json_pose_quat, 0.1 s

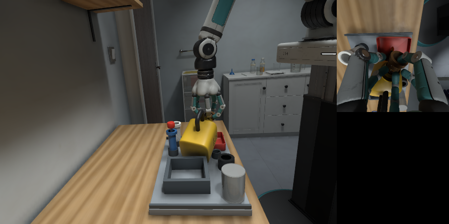R 524 -22 151, 0 0 -100, -29 96 0, 37, tips 0 -39 145, 29 -10 143, 17 24 142, 0 12 134, -14 -11 142. Camera 803 677 415, -17 -94 -30, -97 21 -9
{"arm": {"position": [0.524, -0.022, 0.151], "rotation": [0.000, -0.149, 0.989, 0.001], "gripper": 0.037, "thumb": [0.000, -0.039, 0.145], "index": [0.029, -0.010, 0.143], "middle": [0.017, 0.024, 0.142], "ring": [0.000, 0.012, 0.134], "little": [-0.014, -0.011, 0.142]}}

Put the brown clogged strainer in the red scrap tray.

{"arm": {"position": [0.523, -0.022, 0.148], "rotation": [-0.002, -0.149, 0.989, 0.000], "gripper": 0.038, "index": [0.029, -0.009, 0.144], "middle": [0.017, 0.024, 0.143], "ring": [-0.003, 0.012, 0.137], "little": [-0.015, -0.009, 0.142]}}
